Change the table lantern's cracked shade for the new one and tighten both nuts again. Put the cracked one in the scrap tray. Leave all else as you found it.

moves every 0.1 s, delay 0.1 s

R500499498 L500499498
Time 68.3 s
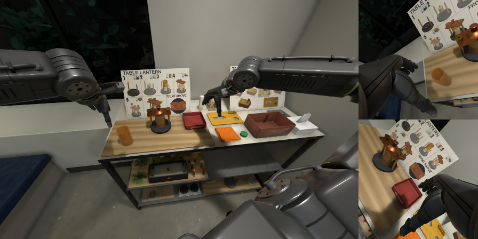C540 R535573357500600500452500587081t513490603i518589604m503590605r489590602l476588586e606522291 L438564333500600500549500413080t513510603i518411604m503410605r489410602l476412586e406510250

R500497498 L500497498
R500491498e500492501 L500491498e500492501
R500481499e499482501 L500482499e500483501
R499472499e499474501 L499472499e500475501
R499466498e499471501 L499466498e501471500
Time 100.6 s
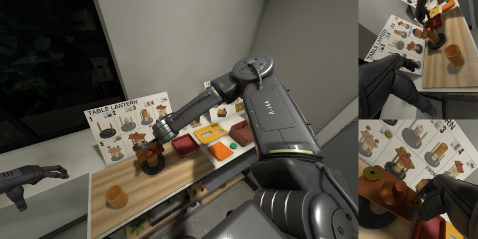C540 R477613340501600499450502587010t513524604i512557605m506537556r492534551l482533546e551530331 L402596285500600500451500413080t513511603i520411604m505410605r491466555l482467550e377546193

R502499501501437502500
R502499501500441502500i502487496m500501498r500501498l500501498e523503494
R501499501500445502500e511501497
R501499502500447502500
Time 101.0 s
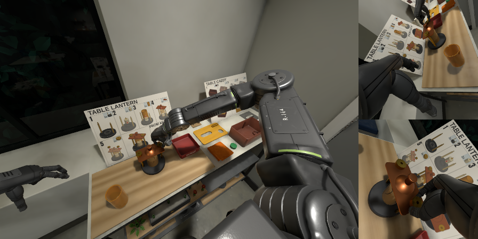C540 R478613340502600500406502533010t513525604i512557605m506537553r492534548l482534543e567539331 L402596286500600500451500413080t513511603i520411604m505410605r491466555l482467550e377546193

R500499502500448502500
R500499501499444502500t499511497r500501499l500501500
R500499500498439502500
R500499500498435502500e468529511
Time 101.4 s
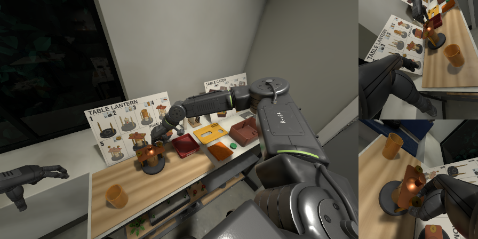C540 R477613341502600502403502474010t515524604i512557605m506538553r492535548l482535543e568545332 L402596286500600500451500413080t513511603i520411604m505410605r491466555l482467550e377546194

R500499499498434501500
R500498499498441501500
R500498499498451501500e458504506
R500498499499468501500
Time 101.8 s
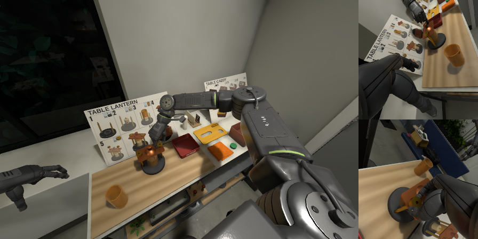C540 R478613341500600501443501418010t515524604i512557605m506538553r492536547l482535543e557553335 L402596286500600500451500413080t513511603i520411604m505410605r491466555l482467550e377546193

R500499499499483500500t497512497r499501499
hold
hold
hold
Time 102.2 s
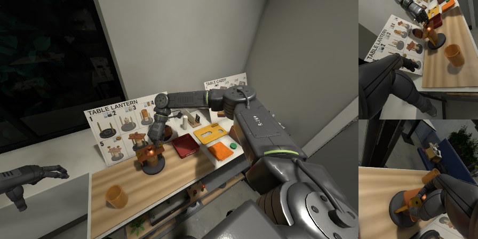C540 R477613341500600500461500408011t514524604i512556605m506538553r491536547l481536543e550553336 L402596285500600500451500413080t513511603i520411604m505410605r491466555l482467550e377546193

R500499499500500500500
R500499499500503500500t498507498i501493498
R500499499500509500500t500501500i500499500
R500499499500523500500t500499500i500501500
R500499499500542500500t500499500i500502500e533493495
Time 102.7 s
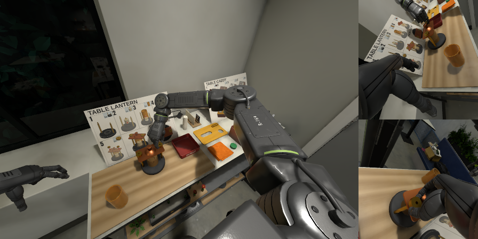C540 R477613341500600500459500409012t514523605i512557605m506538553r491536547l481536543e550553336 L402596285500600500451500413080t513511603i520411604m505410605r491466555l482467550e377546193

R501500499500558500500t500499500i500502500
R501499499500567501500t500499500i500502500e544478489
R502499499500567501500i500501500
R501498498500561502500t500497500i500499500m500500502r500500501l500500501
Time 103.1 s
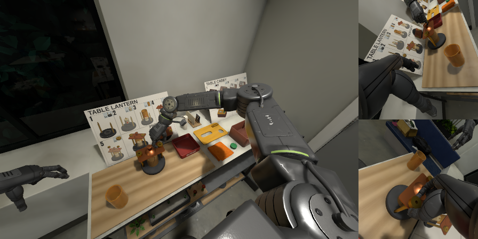C540 R477614341502600501417502444015t513521605i512559605m506538553r491536547l481536543e562549333 L402596285500600500451500413080t513511603i520411604m505410605r491466555l482467550e377546193

R500498497500555502500i500500501m500500505r500499503l500499502
R500498497500550502500e504476494
R500498496499549502500m500499504l500500502e506500498
R501498498500550502500m500499503r500500502l501498503e508519501
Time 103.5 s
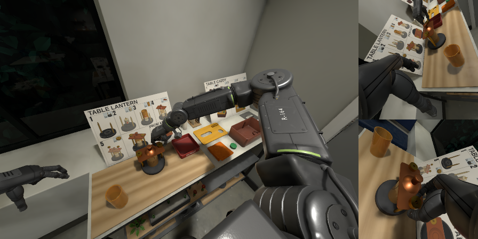C540 R477614341502600501400502506018t513518605i512560606m506537557r491535549l481535545e567538331 L402596286500600500451500413080t513511603i520411604m505410605r491466555l482467550e377546193

R500498500501556502500t499500500m500499503l501499502
R500498502502563501500r501498503
R499497501502569501500i500500499r500498503l500500501e464506512
R499498500501572501500m499500501e443488510
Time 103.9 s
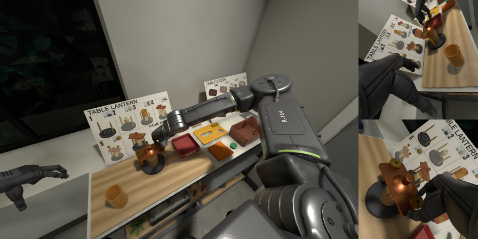C540 R477613341502600499421502561018t513518605i512561606m506536560r491535552l482534547e567543332 L402595286500600500451500413080t513511603i520411604m505410605r491466555l482467550e377546193

R499498499502572501500l500500501e428470505
R500499500502572500500r500500501l500500501e418457496
R501498500502572499500m500500501e413451485
R502498500502573498500r500501501l501500501e413452475
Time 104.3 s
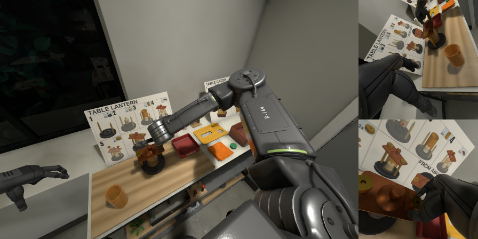C540 R477614341499600498489502599018t512518605i513561605m505536561r491533554l481533548e548537334 L402596286500600500451500413080t513511603i520411604m505410605r491466555l482467550e377546193

R502497500501567498500e426463473
R501496500501556498500e443476476
R501497500501539499500r500500501l500499501e463487483
hold
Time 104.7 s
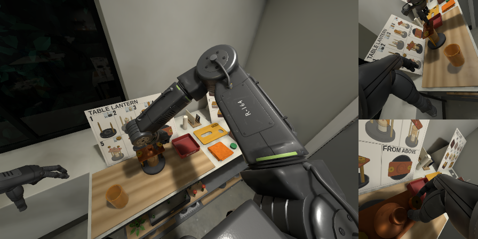C540 R478613341499600500560501580018t512518605i513561605m505536562r491534555l482533549e524524327 L402596286500600500451500413080t513511603i520411604m505410605r491466555l482467550e378546193

hold
hold
R501499499500501500500
hold
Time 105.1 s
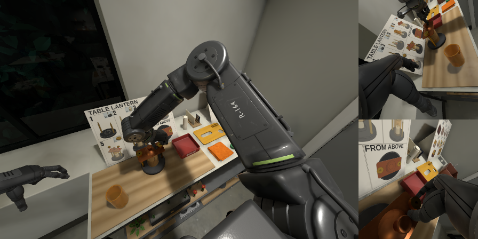C540 R477613341500600500573500568018t512518605i513561605m505536562r491534556l482532550e519523324 L402596286500600500451500413080t513511603i520411604m505410605r491466555l482467550e377546193

hold
R501500500500498500500t500504500i500498501
R501500500500496500500t500506500i500496501
R502499500500493500500t500506500i500495500
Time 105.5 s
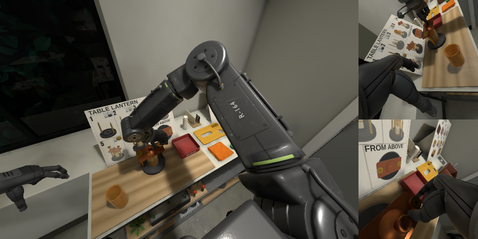C540 R477613341500600501573500568017t512519605i512561605m505536562r491534556l482532550e519523324 L402596286500600500451500413080t513511603i520411604m505410605r491466555l482467550e377546193

R502499499500490500500t500505500i500495500
R502499499500479500500t500503499i500494499
R501500499500468500500t500508497i501489497m500501499r500500498l501501499
R501499500500454500500t500513496i502484495m500500497l501500498e522488501
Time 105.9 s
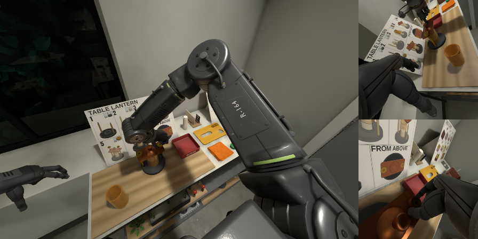C540 R477613341500600500565500576012t513522605i512559606m505536562r491534556l482532550e520522324 L402596286500600500451500413080t513511603i520411604m505410605r491466555l482467550e377546193

R502499499500443500500t500514496r500500497l501500498e536493506
R502499498499436500500m500500497l501500498e558510516
R502499498499433500500m500500497r500500498l501500498e578531524
R502499499500433501500r500500498l500500498e588548523
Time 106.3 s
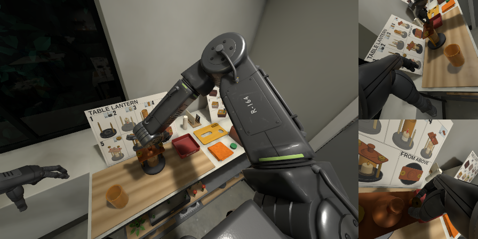C540 R477613341500600500514500599010t514523604i512556605m505536559r492534553l483533548e531520326 L402596286500600500451500413080t513511603i520411604m505410605r491466555l482467550e378546193

R502499499501433501500t499513496i502486496m500500497r500500498l500500498e587553515
R503499500501433502500e579552505
R503499500501434501500m500500498r500500498l500500498e564542498
R503499501500437501500
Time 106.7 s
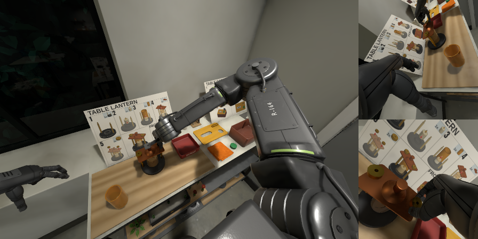C540 R477613340501600499442502581010t513524604i512557605m505536555r492533551l482533545e557534332 L402596285500600500451500413080t513511603i520411604m505410605r491466555l482467550e377546193

R502499501500441502500m500501498r500501498l500501499
R501499501500445502500e511502497
R500499502500447503500
R500499502500448502500
